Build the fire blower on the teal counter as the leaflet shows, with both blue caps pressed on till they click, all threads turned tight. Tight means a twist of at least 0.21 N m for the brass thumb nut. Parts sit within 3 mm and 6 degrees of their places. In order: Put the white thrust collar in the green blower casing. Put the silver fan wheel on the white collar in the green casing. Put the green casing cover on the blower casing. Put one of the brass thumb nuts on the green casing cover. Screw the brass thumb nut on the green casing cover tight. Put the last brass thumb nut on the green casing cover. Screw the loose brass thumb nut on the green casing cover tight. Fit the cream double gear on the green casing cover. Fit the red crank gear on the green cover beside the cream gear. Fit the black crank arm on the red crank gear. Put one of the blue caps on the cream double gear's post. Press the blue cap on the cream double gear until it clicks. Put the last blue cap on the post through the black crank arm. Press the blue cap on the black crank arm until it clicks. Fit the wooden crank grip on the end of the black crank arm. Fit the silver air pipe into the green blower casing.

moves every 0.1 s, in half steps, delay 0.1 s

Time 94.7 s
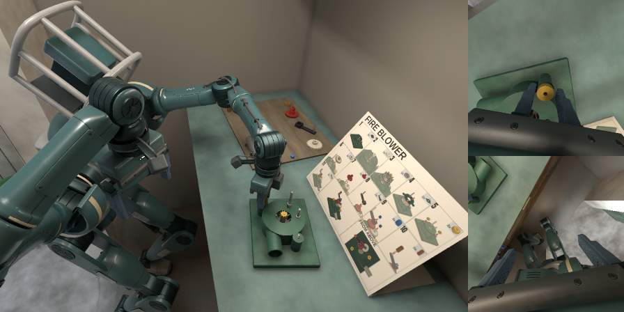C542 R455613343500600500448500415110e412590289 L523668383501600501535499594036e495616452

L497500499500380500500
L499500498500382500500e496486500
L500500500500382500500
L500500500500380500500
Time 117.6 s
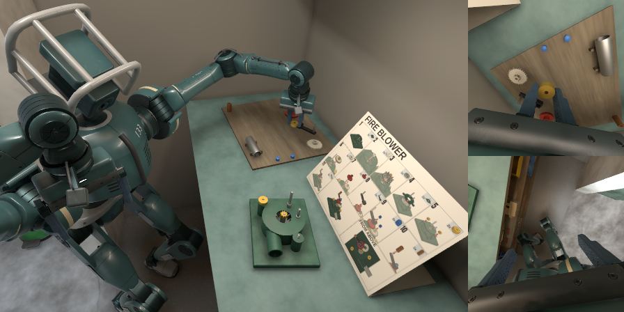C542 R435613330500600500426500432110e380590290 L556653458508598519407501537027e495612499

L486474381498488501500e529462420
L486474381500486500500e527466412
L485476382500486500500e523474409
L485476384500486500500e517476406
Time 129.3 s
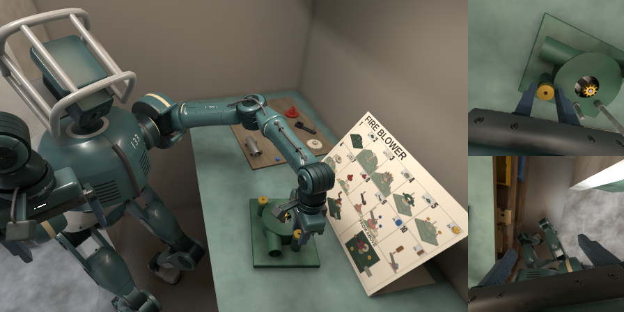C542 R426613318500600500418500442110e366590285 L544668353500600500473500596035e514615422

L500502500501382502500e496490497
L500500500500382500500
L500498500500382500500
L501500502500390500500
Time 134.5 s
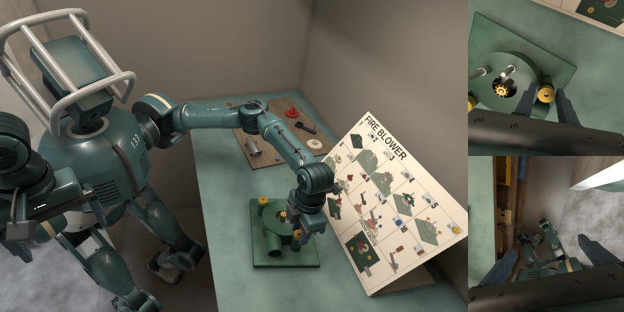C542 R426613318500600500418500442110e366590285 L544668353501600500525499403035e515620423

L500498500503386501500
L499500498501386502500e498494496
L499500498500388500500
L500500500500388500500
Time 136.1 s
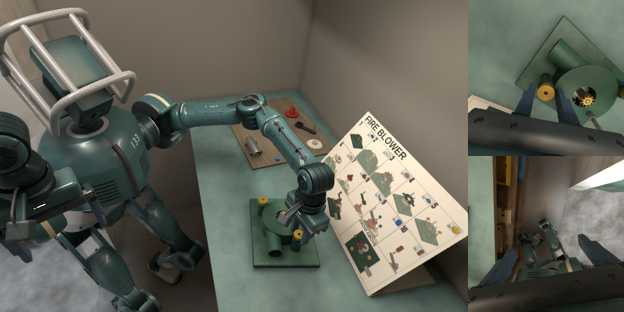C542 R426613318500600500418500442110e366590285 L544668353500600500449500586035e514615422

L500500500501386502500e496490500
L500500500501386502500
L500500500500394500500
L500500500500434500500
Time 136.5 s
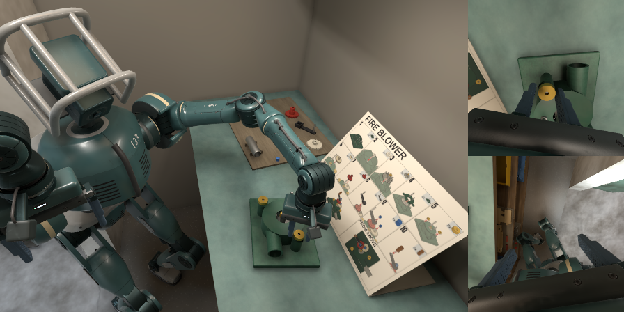C542 R426613318500600500418500442110e366590285 L544668353500600500402500520035e513613422

L502500499500474500500
L500500500
hold
hold
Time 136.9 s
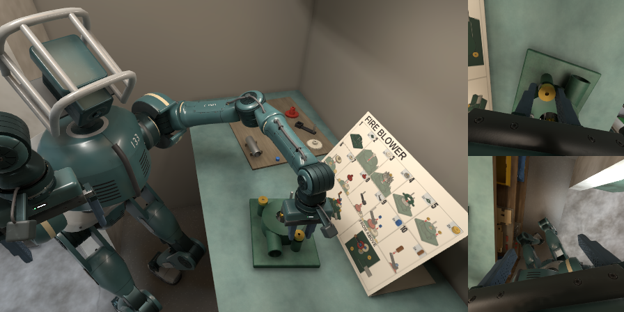C542 R426613318500600500418500442110e366590285 L544668353500600500400500490035e513613422

L500500500500546500465e499498498
L500500500500592500500
L499498498500612500500
L500498500500614500500e501508502
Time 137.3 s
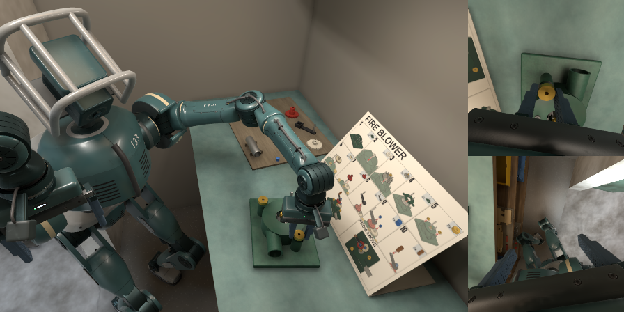C542 R426613318500600500418500442110e366590285 L544668353500600500403500522028e513613422

L500498500498614501500
L500498500498614501500
L498498501500614500500e501506502
L498498501500614500500
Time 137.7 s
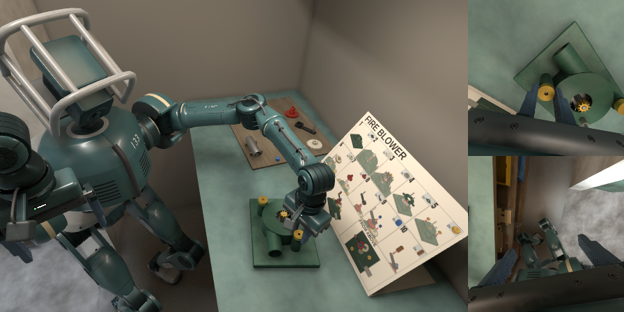C542 R426613318500600500418500442110e366590285 L544668353499600500451500587027e514615422

L498498501500614500500
L498498501498614501500e501504502
L499498503498614501500
L499498503498614501500
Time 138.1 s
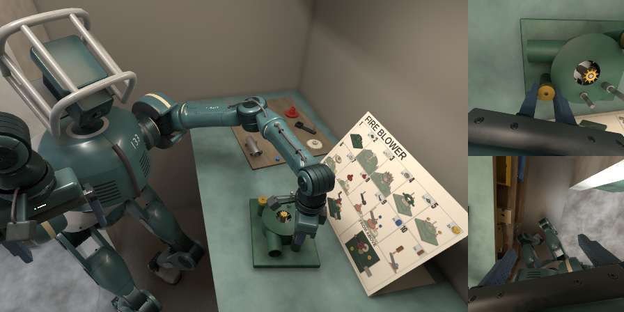C542 R426613318500600500418500442110e366590285 L544668353500600501531500595027e514617422

L499498503500612500500e501502502
L499498503500614500500
L500498504500614500500
L500498504500612500500
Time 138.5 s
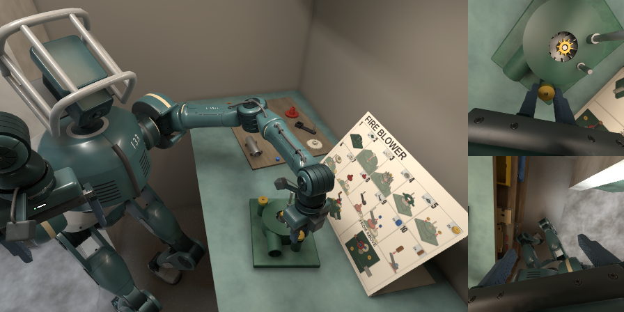C542 R426613318500600500418500442110e366590285 L544668353500600500591500541027e515618422

L500498504500612500500e501500502
L500498504500614500500
L502498504500614500500
L502498504500614500500e501504502
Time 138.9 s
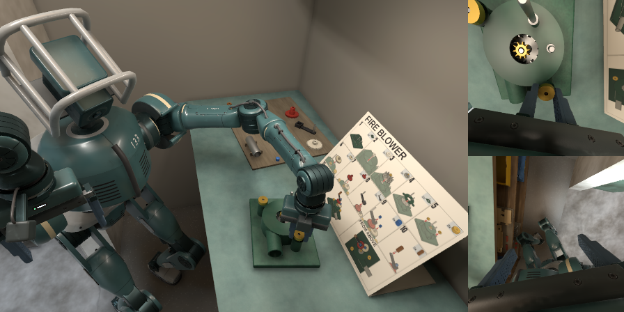C542 R426613318500600500418500442110e366590285 L543668353500600500592500461027e515619422

L502498504500614500500
L502498504500614500500
L504498503500612500500e500502500
L504498503499612498500
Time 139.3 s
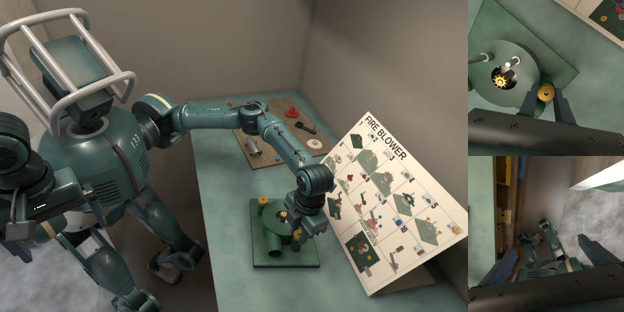C542 R426613318500600500418500442110e366590285 L543668353500600501533501406027e515621422

L504498503499612498500
L504498503499614498500e501498502
L503498501497614499500
L503498501498606501500
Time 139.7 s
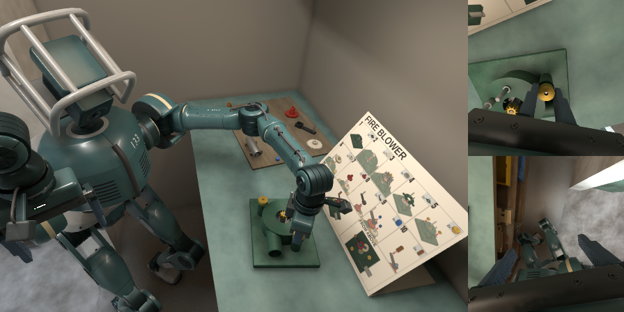C542 R426613318500600500418500442110e366590285 L543668353500600501454501411027e515621422

L503498501500568500500
hold
hold
hold
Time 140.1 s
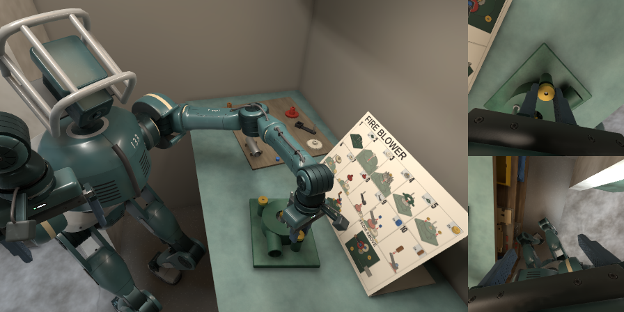C542 R426613318500600500418500442110e366590285 L543668353500600501416500445027e515622422

L503498501499454498510
L503498501499408498508e500494504
L503498501500386500500
L503498501500384500500e499490498
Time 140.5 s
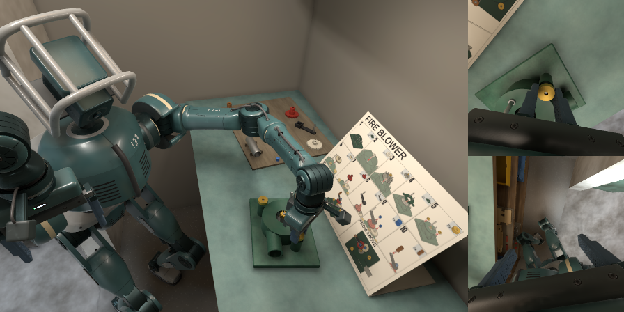C542 R426613318500600500418500442110e366590285 L543668353500600500437500423027e516622422

L503498501502384499500
L503498501502384499500
L500500500500386500500e499496503
L500502500500386500500
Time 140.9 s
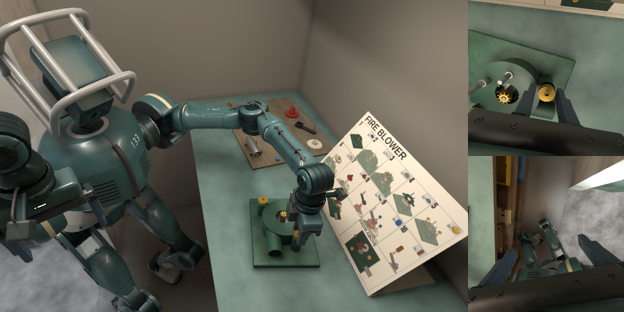C542 R426613318500600500418500442110e366590285 L544668353500600501515501401035e515621422

L500500500500386500500e499492498
L499500498502386499500
L500498500502386499500
L498500501500386500500e499494503
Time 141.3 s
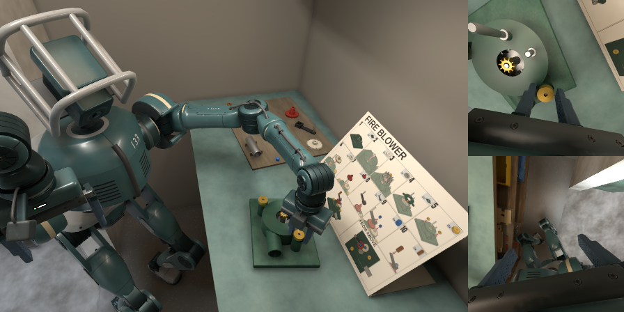C542 R426613318500600500418500442110e366590285 L544668353500600500577500436035e515619422

L500500500500386500500
L500500500501388502500e496488497
L500502500501388502500
L500500500500386500500
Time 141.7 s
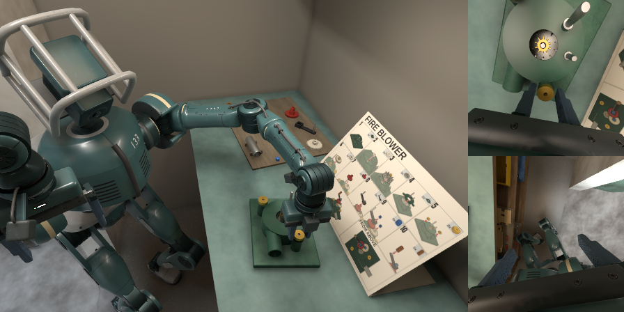C542 R426613318500600500418500442110e366590285 L544668353500600501599500514035e515618422

L500500500500386500500
L500500500500388500500e498490501
L500500500500386500500
L500498500502386499500
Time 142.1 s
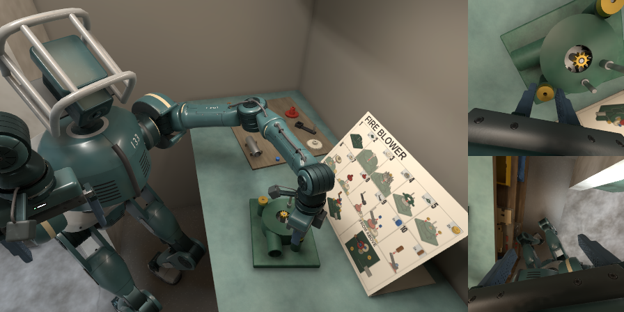C542 R426613318500600500418500442110e366590285 L544668353499600500548500588035e514617422

L500500500500386500500
L500500500500386500500e498490501
L500500500500386500500
L500500500500386500500
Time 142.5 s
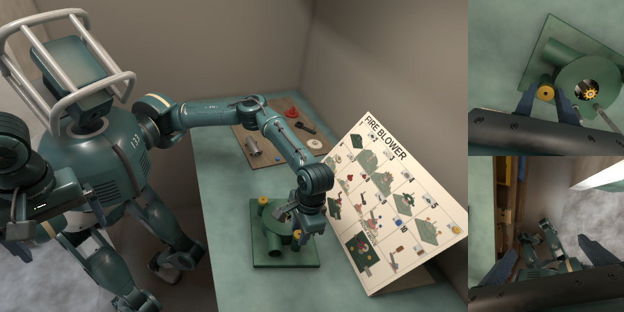C542 R426613318500600500418500442110e366590285 L544668353500600500468500595035e514615422

L500502500501386502500e496490497
L500500500501386502500
L500498500502388499500
L500500500502394499500
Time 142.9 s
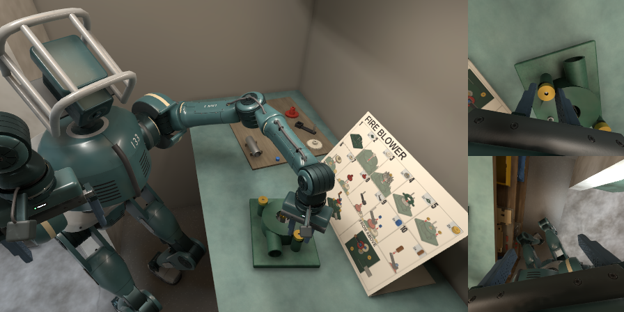C542 R426613318500600500418500442110e366590285 L544668353499600500408500540035e513613422

L500500500500432500500
L500500500500474500500
hold
hold
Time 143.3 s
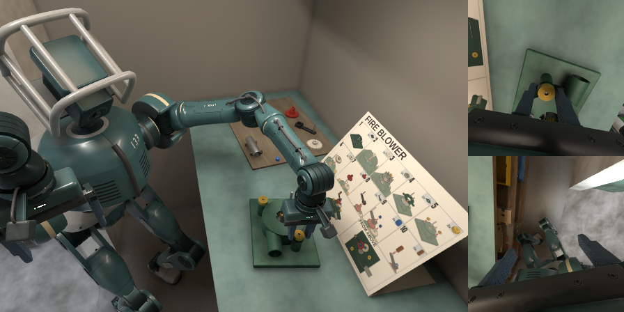C542 R426613318500600500418500442110e366590285 L544668353500600500400500491035e513613422

L500500500500546500465e499498498
L500500500500592500500
L500500500498612501500
L500502500498614501500e504508503
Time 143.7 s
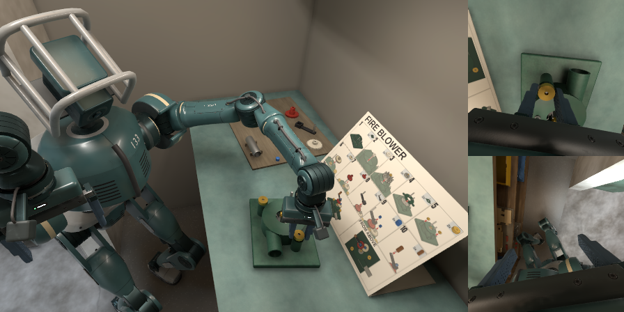C542 R426613318500600500418500442110e366590285 L544668353500600500403500523028e513613422

L500502500498614501500
L500502500500614500500
L500502500500614500500
L498502501498614501500e500502504
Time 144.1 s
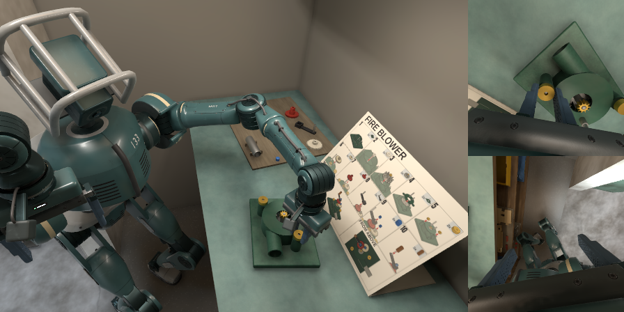C542 R426613318500600500418500442110e366590285 L544668353500600500451499587027e514615422

L498502501498614501500
L498502501500614500500
L499502503500614500500
L499502503498612501500e504508503
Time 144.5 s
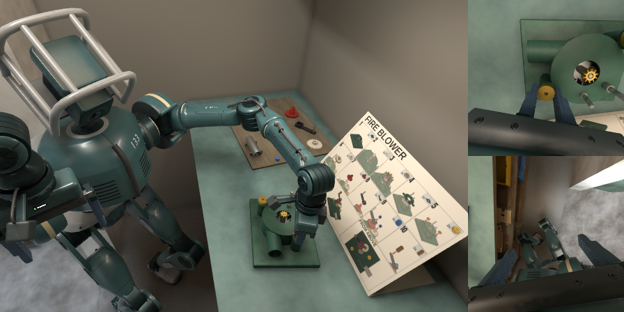C542 R426613318500600500418500442110e366590285 L544668353500600501531500595027e514617422

L499502503498614501500
L499500503500614500500
L499500503500614500500e501504502
L499500503500612500500
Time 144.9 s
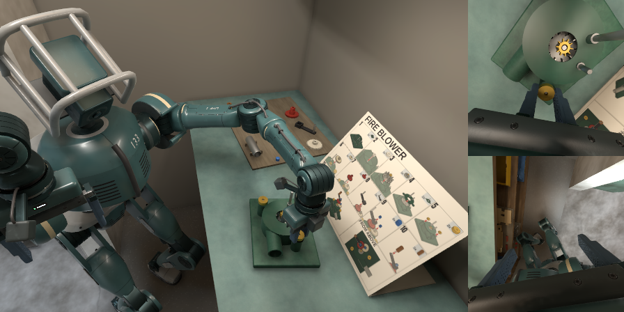C542 R426613318500600500418500442110e366590285 L544668353500600500591500541027e515618422

L500500504500614500500
L502500504500614500500e501502502
L502500504500614500500
L502500504500614500500
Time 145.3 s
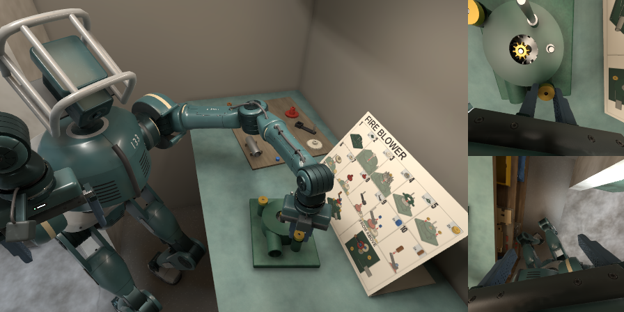C542 R426613318500600500418500442110e366590285 L543668353500600500592500461027e515619422

L502500504500612500500e501502502
L502500504500614500500
L502500504499614498500
L504500503499614498500e502504504
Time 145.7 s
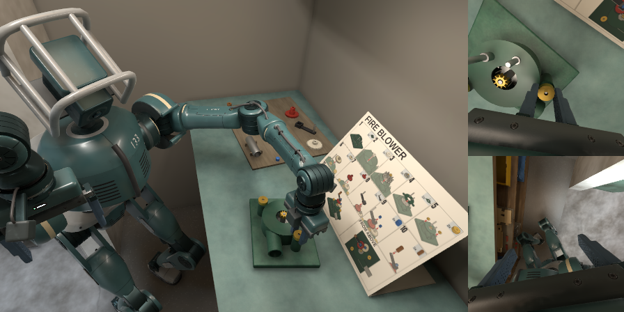C542 R426613318500600500418500442110e366590285 L543668353500600500533500406027e515620422

L503500501499612498500
L503500501500614500500
L503500501500614500500e499502503
L503500501497606499500
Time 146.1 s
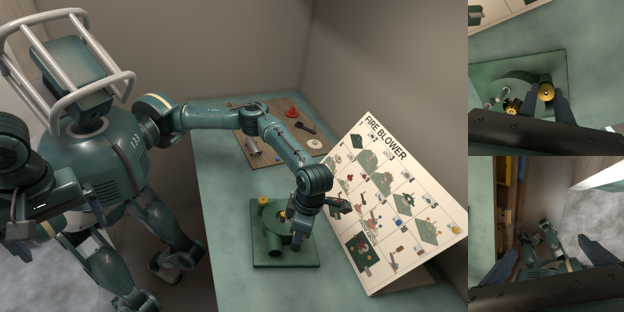C542 R426613318500600500418500442110e366590285 L543668353500600501453501412027e515622422

L503500501497566499500
L503500501500526500500
hold
hold
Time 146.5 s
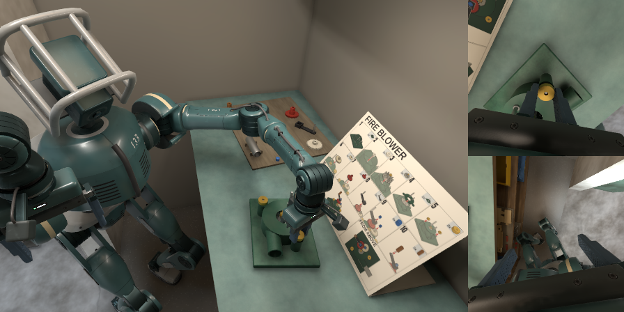C542 R426613318500600500418500442110e366590285 L543668353500600500416500446027e516622422

L503500501500452500510
L503500501500406500508e498490501
L500500500500388500500
L497498499500388500500
